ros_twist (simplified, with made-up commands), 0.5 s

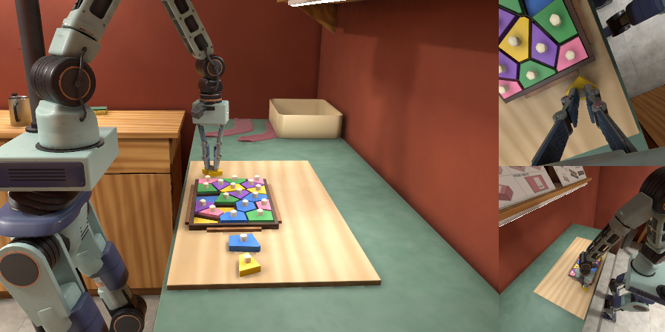R 353 226 64, 1 0 -100, -98 18 -1, 14. Base. Camera 386 -1007 477, 6 94 -32, 100 -6 2

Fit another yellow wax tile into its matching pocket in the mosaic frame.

twist: {linear: {x: 0.022, y: -0.130, z: 0.087}, angular: {x: 0.00, y: 0.00, z: 1.53}}
gripper: {position: 0.009}
cmd_vel: {linear: {x: 0.000, y: 0.000}, angular: {z: 0.000}}
